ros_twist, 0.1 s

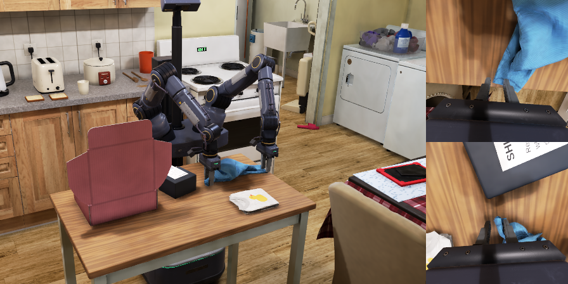R 519 -103 27, 0 0 -100, -100 0 0, 27. L 519 198 27, -1 0 -100, -100 0 1, 28. Base. Camera 2046 -980 943, -80 47 -38, 49 87 3

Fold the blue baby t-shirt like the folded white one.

right_twist: {linear: {x: 0.002, y: 0.000, z: 0.085}, angular: {x: -0.01, y: 0.02, z: 0.07}}
right_gripper: {position: 0.030}
left_twist: {linear: {x: -0.002, y: 0.011, z: 0.085}, angular: {x: -0.03, y: -0.03, z: 0.04}}
left_gripper: {position: 0.031}
cmd_vel: {linear: {x: 0.000, y: 0.000}, angular: {z: 0.00}}
